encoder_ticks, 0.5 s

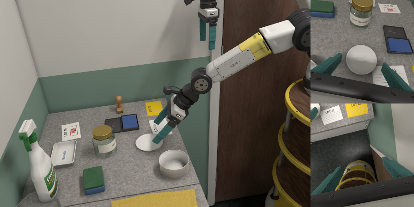R joints -4 22 -5 76 -7 83 0, 616 -206 303, 0 0 -100, 0 -100 0, 110. L joints -7 54 1 71 -15 18 6, 886 39 65, 61 -14 -78, -19 -98 3, 110. Camera 993 947 707, -10 -86 -50, -99 16 -7
1999,2294,1986,2908,1965,2988,2050,110,1971,2661,2065,2855,1874,2251,2121,110

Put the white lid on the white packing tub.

1999,2295,1986,2907,1966,2989,2050,110,1969,2670,2062,2846,1873,2246,2122,110
